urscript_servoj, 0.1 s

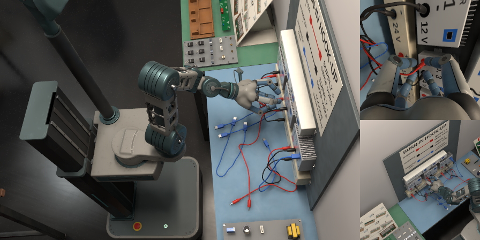R joints 8 -67 4 146 50 -10 95, 613 140 188, 89 2 -46, 34 -71 62, 28, tips 0 -24 157, 28 0 158, 0 24 158, -23 0 157. Torso joints 528. Base. Camera 469 -579 1377, -15 48 -87, 99 3 -16
servoj([0.1318, -1.1777, 0.0754, 2.5550, 0.8750, -0.1784, 1.6585])
rq_move(210)
set_thumb([0.000, -0.024, 0.157])
set_index([0.028, 0.000, 0.158])
set_middle([0.000, 0.024, 0.158])
set_ring([-0.023, 0.000, 0.157])
set_torso([0.528])
set_base([0.000, 0.000, 0.0000])

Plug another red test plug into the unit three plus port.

servoj([0.2362, -1.4201, 0.2975, 2.5782, 1.1087, -0.2916, 1.9584])
set_index([0.024, 0.000, 0.157])
set_middle([0.000, 0.023, 0.158])
set_ring([-0.024, 0.000, 0.158])
set_base([0.000, 0.000, 0.0002])
